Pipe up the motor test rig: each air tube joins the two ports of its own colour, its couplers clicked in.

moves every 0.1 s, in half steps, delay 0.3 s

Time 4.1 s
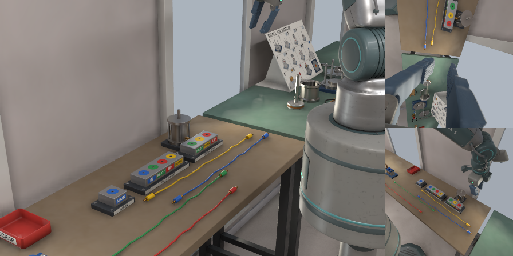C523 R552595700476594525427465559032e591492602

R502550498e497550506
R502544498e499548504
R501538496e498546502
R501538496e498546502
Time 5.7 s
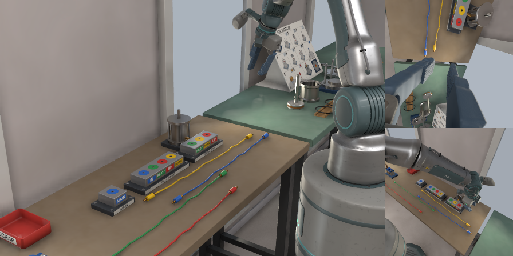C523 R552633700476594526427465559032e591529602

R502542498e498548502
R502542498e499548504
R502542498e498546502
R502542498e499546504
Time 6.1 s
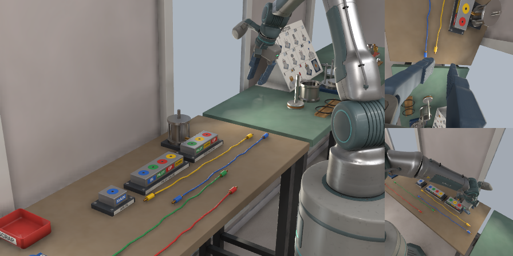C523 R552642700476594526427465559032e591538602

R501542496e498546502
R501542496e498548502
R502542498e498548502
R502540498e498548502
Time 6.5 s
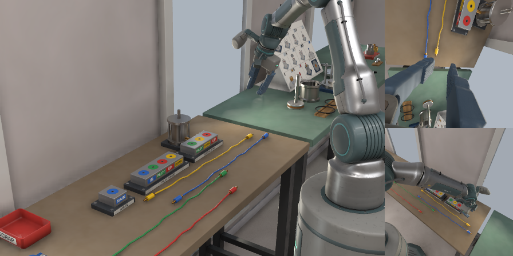C523 R552651700476594525427465559032e591547602

R502540498e498548502
R502544498e498548502
R502544498e499548504
R502542498e498546502
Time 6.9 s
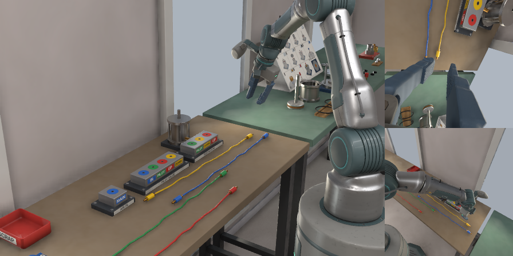C523 R552660700476594525427465559032e591556602

R502540498e498546502
R502540498e498546502
R502542498e498546502
R502542498e498546502
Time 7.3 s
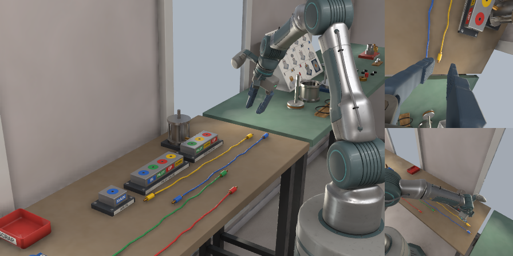C523 R552669700476594526427465559032e591565602

R502542498e498546502
R502540498e498546502
R502536498e498546500
R502532498e500544498
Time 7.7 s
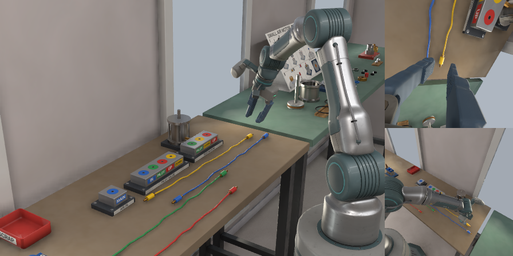C523 R552678700476594526427465559032e591574602

R502524498e500538498
R500516498e498528500
R500510498e498516502
hold
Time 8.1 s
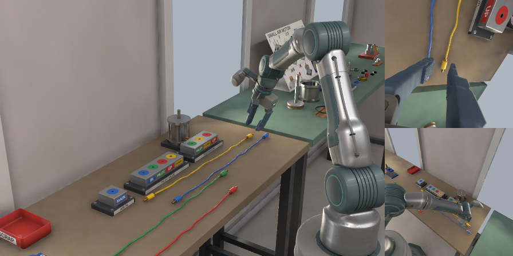C523 R552686700476594525427465559032e591583602

hold
hold
R498510502500500500489
R495524507
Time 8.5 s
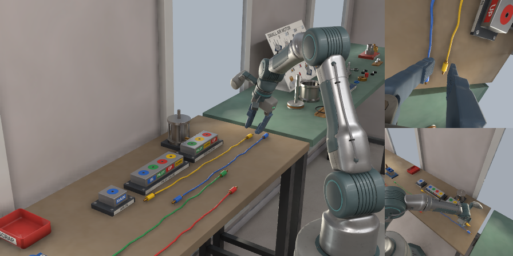C523 R552687700476594526427465559032e591584602

R493538511502498500500
R491540511
R493536511502498500500
R493530509500498500500
R495522507
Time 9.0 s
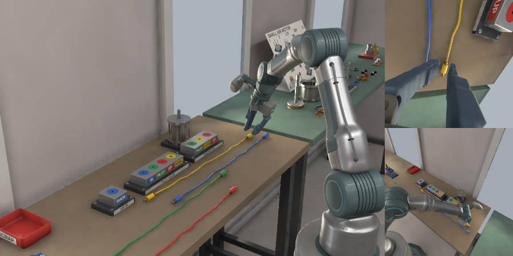C523 R551693702476594526427465558021e590587606

R495520505
R496514503
R500512498500500502494
R498514498
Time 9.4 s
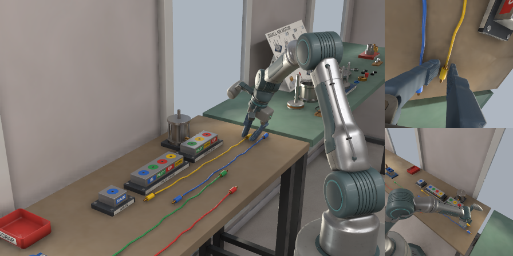C523 R549699704476594525426465557021e588590609

R498514500500500500490
R498514500502500500500
R500508500502500502494
hold
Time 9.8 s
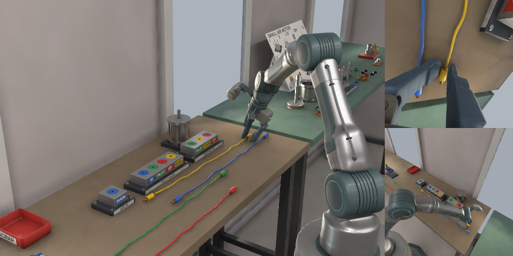C523 R550700704476594525426465558014e588591610

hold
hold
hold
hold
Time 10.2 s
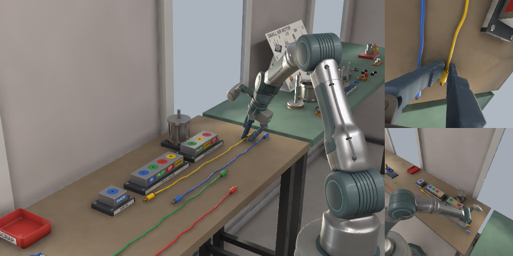C523 R549701704475593525426464557012e588591610

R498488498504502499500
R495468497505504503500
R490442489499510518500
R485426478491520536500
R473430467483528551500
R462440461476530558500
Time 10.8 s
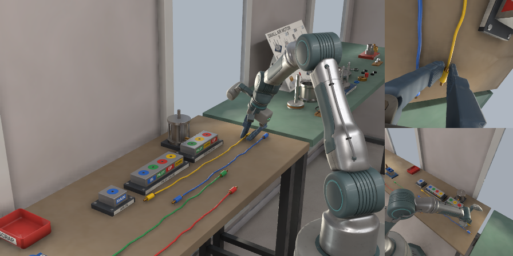C523 R548697704474593527428462558012e589588607

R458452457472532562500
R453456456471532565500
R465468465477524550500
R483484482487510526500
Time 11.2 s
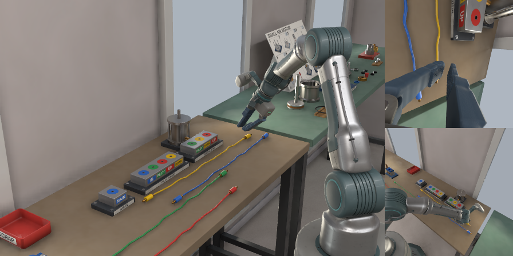C523 R542685698448582524456451575004e595584602

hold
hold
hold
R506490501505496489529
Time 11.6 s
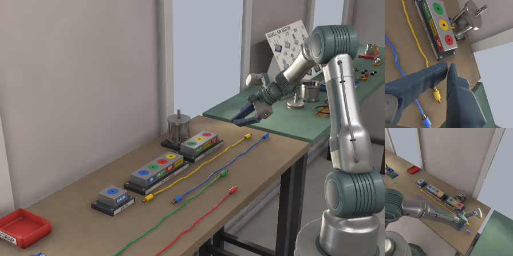C523 R537680693431568523481453586003e596583601

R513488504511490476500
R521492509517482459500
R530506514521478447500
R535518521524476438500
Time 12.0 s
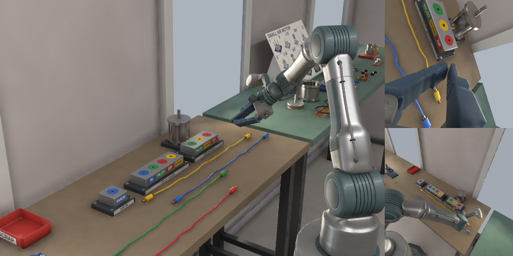C523 R537679693433571522478452585003e596582600

R538528523524478438500
R533540522517482449500
R529548518511488462500
R519544509503494477500
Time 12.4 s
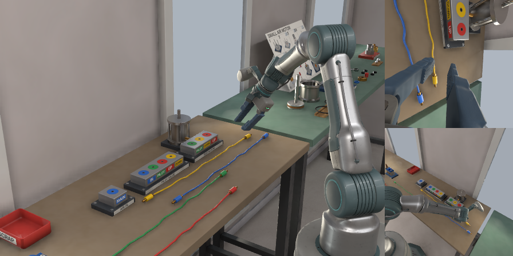C523 R543682697459588525448455572032e592583599

R510532503
R504514497
hold
R501496496500500500500
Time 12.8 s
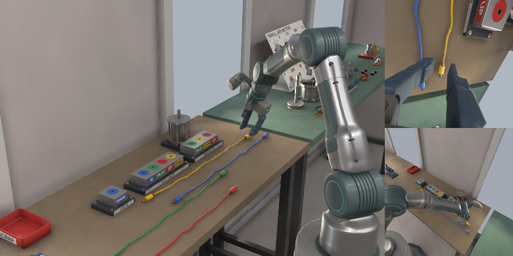C523 R548690700478593528433464565032e588586603

hold
R502498498
R503504504500498500488
R503516510500494500500
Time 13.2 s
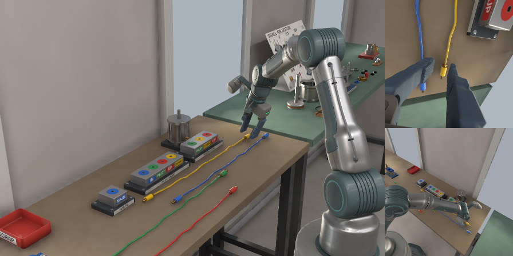C523 R548692700478593528433465565032e588586603

R504526514500490500500
R502526512500490500500
R497520508
R495518505
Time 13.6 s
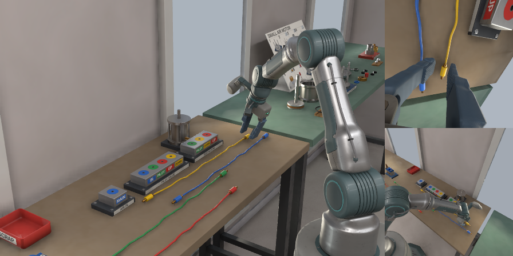C523 R548694702477594527431465563020e588588606

R494518503
R498514500
R500510498500500500495
R500512500
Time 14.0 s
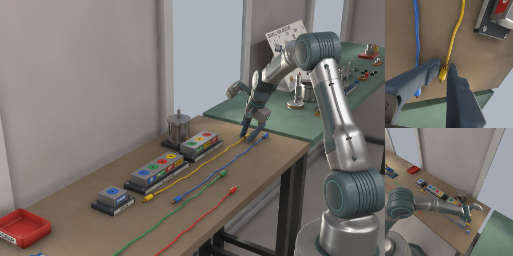C523 R547699704477594526428465561020e587590609

R500512500500500500491
R498508500502500502500
R500504498502500502494
hold
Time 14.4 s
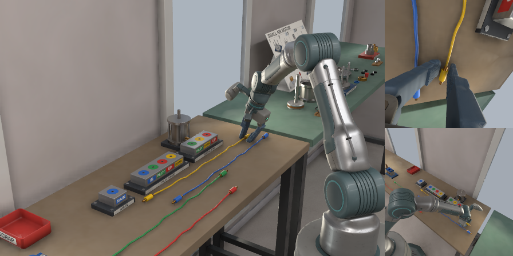C523 R548701704477594526428466561013e587591610

hold
hold
hold
hold
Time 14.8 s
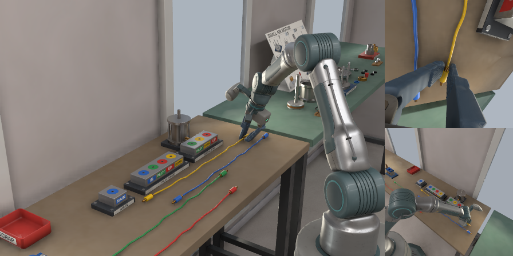C523 R547701704476593526428465560012e587591610

R498486498502500500500
R495466497505502503500
R490440489501510518500
R485426478491520536500
R475430467481528551500
R464440461474530560500
